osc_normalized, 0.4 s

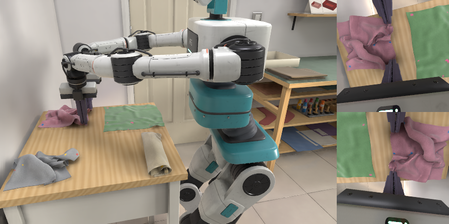R 576 -241 817, 1 0 -100, 100 -3 1, 2. L 565 -93 818, 3 -15 -99, -100 -9 -2, 1. Base. Camera 292 841 1270, -7 -91 -41, -100 8 0

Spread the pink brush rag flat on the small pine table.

[0.043, 0.018, 0.165, 0.006, -0.067, 0.092, 1.00, -0.044, 0.172, 0.156, 0.005, -0.074, 0.025, 1.00, 0.002, 0.000, 0.000]
